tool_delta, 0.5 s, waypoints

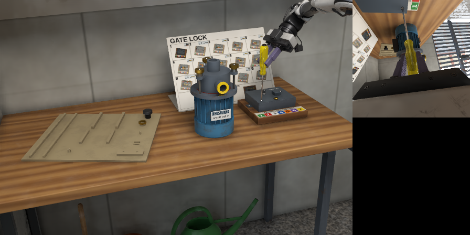R 291 446 1434, -64 64 -42, 56 1 -83, 26. Base. Camera 663, -2 41 91, 100 5 0

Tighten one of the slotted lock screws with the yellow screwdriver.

R500501500507500505474 B500500500
